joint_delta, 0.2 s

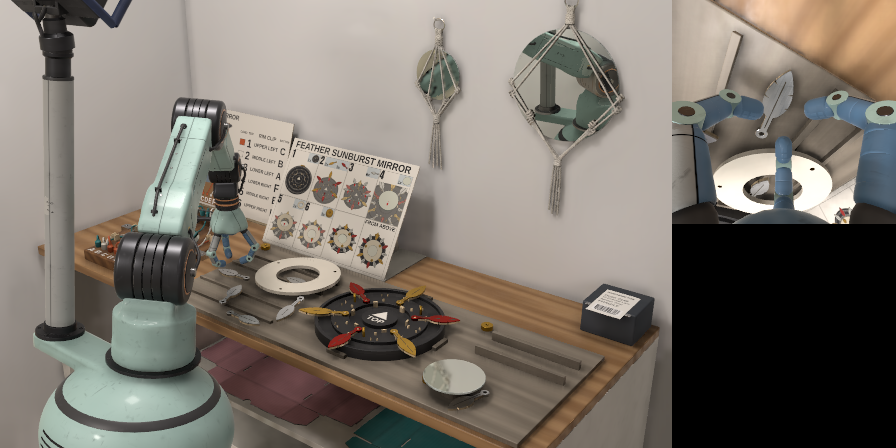R joints -36 52 71 -7 51 41, 482 365 43, 0 -1 -100, 100 -2 0, 42, tips 0 -29 133, 25 15 133, -25 14 133. Torso joints 259. Base. Camera -856 -1093 950, 71 59 -38, 63 -77 -2

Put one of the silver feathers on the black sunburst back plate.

R500500504500495501501t500500500i500500500m500500500 B500500500
